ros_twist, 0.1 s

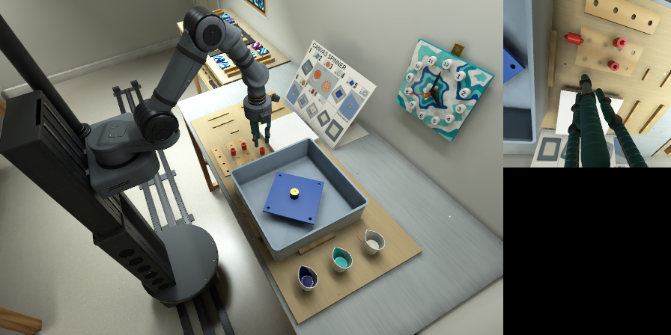R 546 -23 921, -1 0 -100, -83 55 1, 37. Base. Camera 228 -768 1737, 21 60 -77, 90 -43 -9

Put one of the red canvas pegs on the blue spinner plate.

twist: {linear: {x: -0.002, y: 0.005, z: -0.047}, angular: {x: 0.02, y: -0.02, z: 0.09}}
gripper: {position: 0.037}
cmd_vel: {linear: {x: 0.000, y: 0.000}, angular: {z: 0.00}}
